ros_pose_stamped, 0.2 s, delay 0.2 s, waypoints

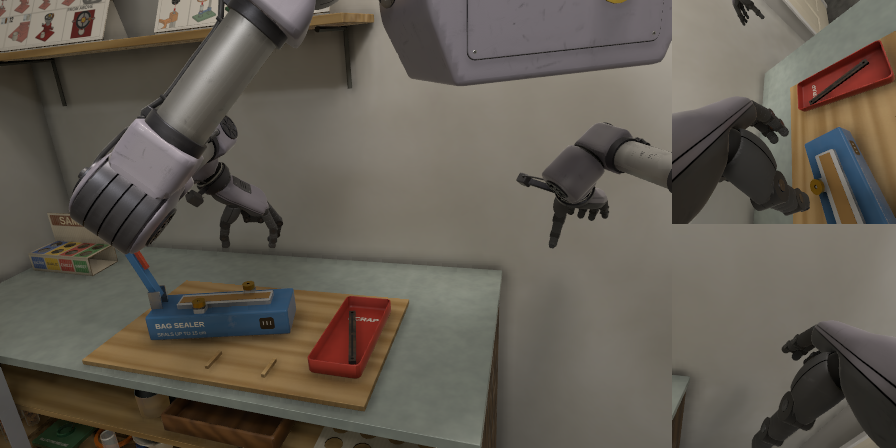R 304 -285 172, 33 -8 -94, 55 -79 26, 96, tips 15 -12 123, 26 105 124, 5 106 125, -16 106 122, -40 102 103. L 383 353 215, 30 13 -95, -5 99 12, 74, tips 15 -3 125, 25 -92 126, 5 -92 125, -11 -40 66, -27 -37 59. Base. Camera -562 318 570, 93 -14 -34, -18 -98 -9
right_pose: {position: {x: 0.3039, y: -0.2847, z: 0.1719}, orientation: {x: 0.936, y: 0.309, z: 0.147, w: 0.089}}
right_gripper: {position: 0.0960}
right_thumb: {thumb_x: 0.0150, thumb_y: -0.0121, thumb_z: 0.1231}
right_index: {index_x: 0.0259, index_y: 0.1054, index_z: 0.1244}
right_middle: {middle_x: 0.0050, middle_y: 0.1063, middle_z: 0.1253}
right_ring: {ring_x: -0.0161, ring_y: 0.1062, ring_z: 0.1217}
right_little: {little_x: -0.0397, little_y: 0.1020, little_z: 0.1032}
left_pose: {position: {x: 0.3830, y: 0.3532, z: 0.2152}, orientation: {x: -0.015, y: 0.986, z: 0.062, w: 0.154}}
left_gripper: {position: 0.0739}
left_thumb: {thumb_x: 0.0146, thumb_y: -0.0027, thumb_z: 0.1247}
left_index: {index_x: 0.0246, index_y: -0.0916, index_z: 0.1256}
left_middle: {middle_x: 0.0050, middle_y: -0.0915, middle_z: 0.1253}
left_ring: {ring_x: -0.0113, ring_y: -0.0402, ring_z: 0.0659}
left_little: {little_x: -0.0270, little_y: -0.0374, little_z: 0.0591}
base: {forward: 0.0000, left: 0.0000, turn_left: 0.000}

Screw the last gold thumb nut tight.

right_pose: {position: {x: 0.3039, y: -0.2841, z: 0.1714}, orientation: {x: 0.936, y: 0.309, z: 0.143, w: 0.087}}
left_pose: {position: {x: 0.3750, y: 0.3488, z: 0.2235}, orientation: {x: -0.025, y: 0.985, z: 0.056, w: 0.159}}
left_gripper: {position: 0.0744}
left_thumb: {thumb_x: 0.0149, thumb_y: -0.0027, thumb_z: 0.1245}
left_index: {index_x: 0.0247, index_y: -0.0919, index_z: 0.1256}
left_middle: {middle_x: 0.0050, middle_y: -0.0923, middle_z: 0.1252}
left_ring: {ring_x: -0.0114, ring_y: -0.0403, ring_z: 0.0655}
left_little: {little_x: -0.0273, little_y: -0.0374, little_z: 0.0592}
base: {forward: -0.0002, left: 0.0007, turn_left: 0.000}
